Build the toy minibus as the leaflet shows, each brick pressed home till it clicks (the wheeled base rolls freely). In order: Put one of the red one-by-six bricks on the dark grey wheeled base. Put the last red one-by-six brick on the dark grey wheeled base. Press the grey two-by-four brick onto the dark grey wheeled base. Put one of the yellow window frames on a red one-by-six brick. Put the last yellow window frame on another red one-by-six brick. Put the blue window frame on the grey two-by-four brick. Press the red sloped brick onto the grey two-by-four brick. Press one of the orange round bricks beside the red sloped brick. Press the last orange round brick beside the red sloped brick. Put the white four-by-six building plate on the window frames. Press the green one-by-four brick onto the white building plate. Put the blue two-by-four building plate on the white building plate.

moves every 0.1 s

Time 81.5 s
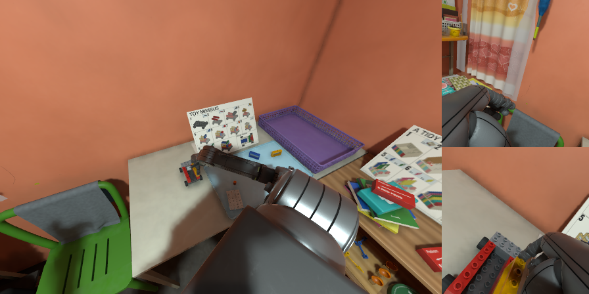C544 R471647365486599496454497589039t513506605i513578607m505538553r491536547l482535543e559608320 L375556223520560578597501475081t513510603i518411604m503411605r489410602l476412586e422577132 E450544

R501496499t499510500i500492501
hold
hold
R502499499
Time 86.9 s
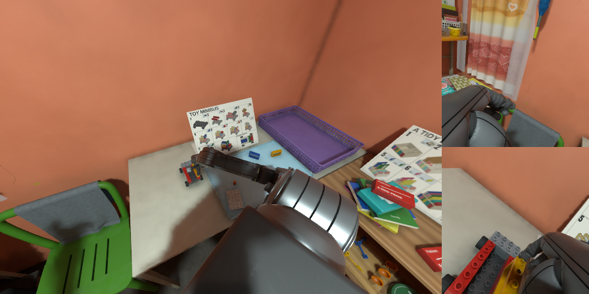C543 R471648365487599499454495588038t512506605i513576607m505538553r491536547l482535543e559609319 L375557224520559578597501475081t513510603i518411604m503411605r489410602l476412586e422577133 E450544

R501510500
R501510500
R500511500
hold
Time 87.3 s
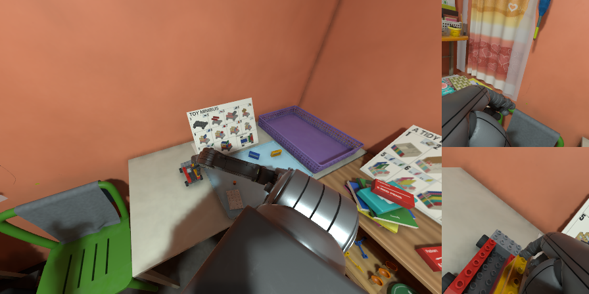C543 R471649365487599499454495588038t512507605i513577606m505538553r491536547l482535543e558609319 L375557224520559578597501475081t513510603i518411604m503411605r489410602l476412586e421577133 E450544

hold
R501507499
R501504499
R501502499
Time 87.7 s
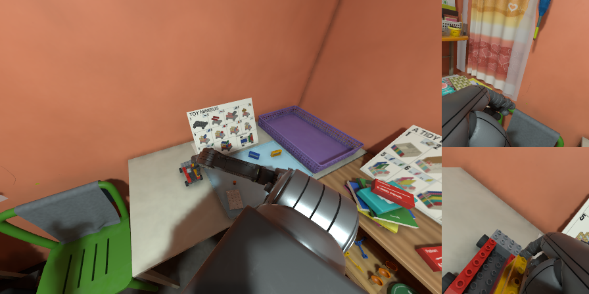C543 R471649365487599499454495588038t512507605i513577606m505538553r491536547l482535543e558609319 L375557224520559578597501475081t513510603i518411604m503411605r489410602l476412586e421577133 E450544

R501502500
R500502500
hold
hold
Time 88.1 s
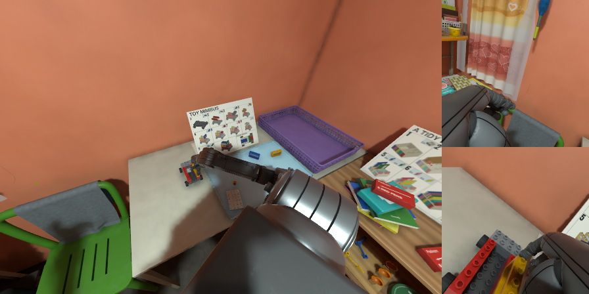C544 R471649365487599499454495588038t512507605i513577606m505538553r491536547l482535543e559609319 L375557224520560578597501475081t513510603i518411604m503411605r489410602l476412586e422577132 E450544

R501502499
hold
hold
hold
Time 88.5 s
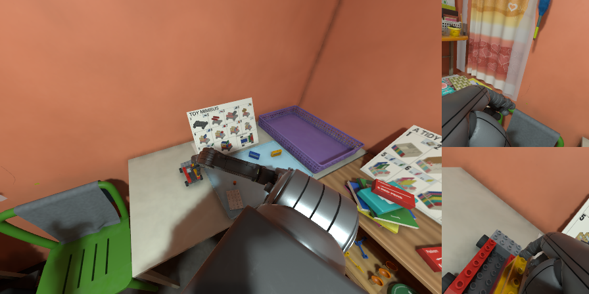C544 R471649365487599499454495588038t512507605i513577606m505538553r491536547l482535543e559609319 L375556224520560578597501475081t513510603i518411604m503411605r489410602l476412586e422577132 E450544

hold
Rt501514499i500487501
R501501500t499500500i500499500
Rt500499500i500501500
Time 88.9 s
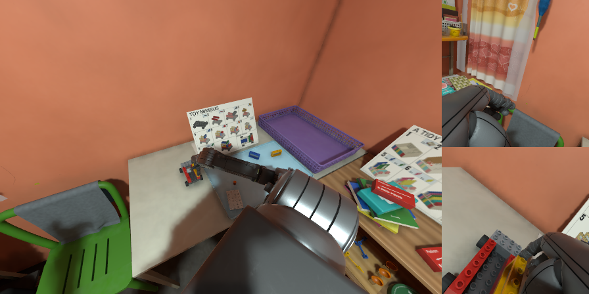C544 R471649365487599499454495588040t512506605i513579606m505538553r491536547l482535543e559609319 L375557224520560578597501475081t513510603i518411604m503411605r489410602l476412586e422577132 E450544

R501500500t500498500i500501500
Rt500499500i500502500
R501497499t500498500i500502500
R501489499t500488499i500508498m500499503r500500501l500500501
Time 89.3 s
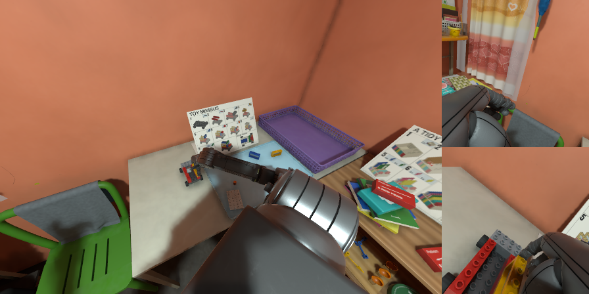C544 R471648365488599499454495589044t512503605i513581606m505538553r491536547l482535543e559609319 L375556223520560578597501475081t513510603i518411604m503411605r489410602l476412586e422577132 E450544

R501481500500501500500t501488499i500508498m500499506r500498505l500498505
R504477501500502501500i500506499m500498506r500499504l500499504
R510479503501505501500t501497500i500501500m500500505l500499502
R522485507504509502500i500498501m500500504r500500502l501499502
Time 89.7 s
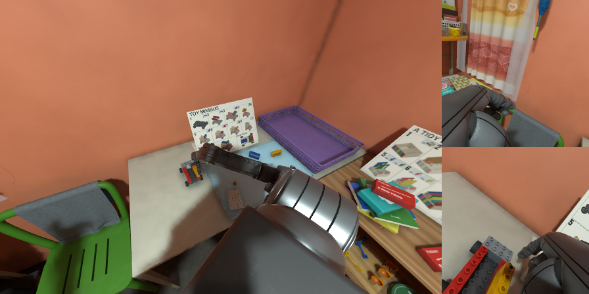C544 R473642365487599500457494590057t513492604i513588604m505536560r491535551l482534547e560607320 L375557223520560578597501475081t513510603i518411604m503411605r489410602l476412586e422577132 E450544

R535491510507515502500l501499503e524493491
R544494513509519503500l501499502
R549496514511521503500m500500501r500500502l500500502
R551498516512523503500
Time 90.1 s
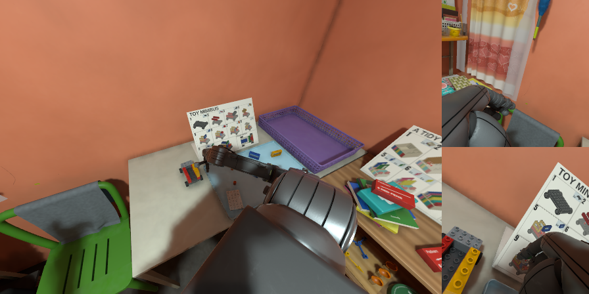C544 R485640370485598512475485596056t513492604i513587605m505536562r491534554l482532549e568606316 L375557223520560578597501475081t513510603i518411604m503411605r489410602l476412586e422577132 E450544

R551499516512523503500r500500502
R552500516512524502500
R553501516511524502500
R554501517510525501500e513506476
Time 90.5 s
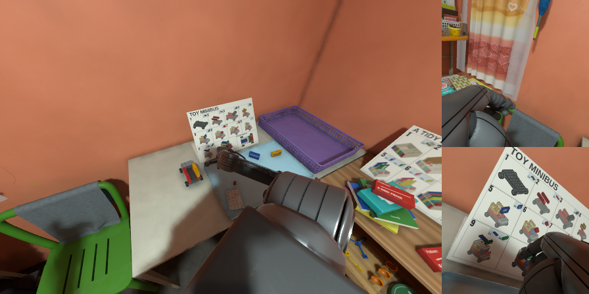C544 R499640375486596525497474596056t513492604i513587605m505536562r492534555l482533550e575607308 L375557224520560578597501475081t513510603i518411604m503411605r489410602l476412586e422577132 E450544

R555501517510525501500e510506478
R556502518509526501500e507506480
R557502519508526502500e505507481
R558503519506526502500e503506484
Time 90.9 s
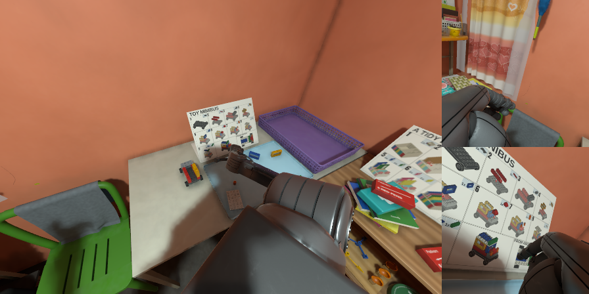C544 R519640382494592538527465590056t513492604i513587605m505536562r492534555l482533550e578609301 L375557224520560578597501475081t513510603i518411604m503411605r489410602l476412586e422577132 E450544

R559503520504526503500e501505487
R561503520502526504500e500504491
R561504521500526505500e498504495
R562504521498526506500e498503499
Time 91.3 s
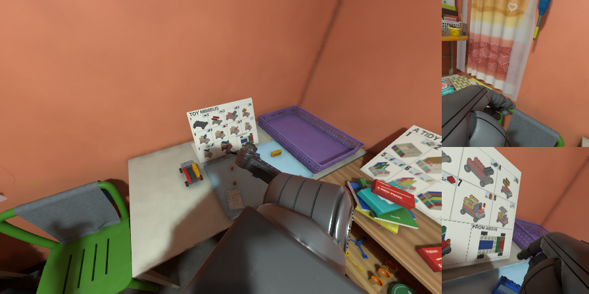C544 R538641389500591541552465578056t513492604i513587605m505536562r492534555l482533550e579610298 L375557224520560578597501475081t513510603i518411604m503411605r489410602l476412586e422577132 E450544

R562505522497526507500e497501502
R563506522495525508500e496500506
R562506522494525509500e496499509
R562507522494524510500e495497513
